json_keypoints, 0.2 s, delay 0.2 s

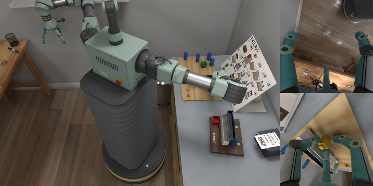R 402 -413 38, 40 21 -89, -80 55 -23, 36, tips 0 -25 146, 23 13 146, -22 13 147. L 50 607 280, 0 0 -100, 0 -100 0, 142, tips 0 82 147, 71 -41 147, -71 -41 147. Base. Camera -608 -653 1170, 49 42 -77, 58 -81 -7
{"right": {"points": [354.0, -438.6, 145.1, 424.4, -428.4, 44.5, 379.7, -397.7, 31.8], "thumb": [0.0, -25.5, 146.2], "index": [22.6, 13.2, 146.2], "middle": [-22.3, 13.0, 146.8]}, "left": {"points": [50.0, 607.2, 399.9, 49.5, 526.0, 280.0, 49.7, 688.1, 279.8], "thumb": [0.0, 82.0, 146.6], "index": [71.1, -41.1, 146.5], "middle": [-71.1, -41.0, 146.5]}, "base": [0.0, 0.0, 0.000]}

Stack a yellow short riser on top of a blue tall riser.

{"right": {"points": [353.0, -438.5, 143.8, 420.1, -426.2, 42.2, 381.9, -399.8, 31.3], "thumb": [0.0, -21.5, 147.2], "index": [19.6, 11.2, 147.1], "middle": [-17.3, 10.0, 146.8]}, "left": {"points": [49.4, 607.2, 399.9, 49.1, 526.0, 280.0, 49.3, 688.1, 279.8]}}
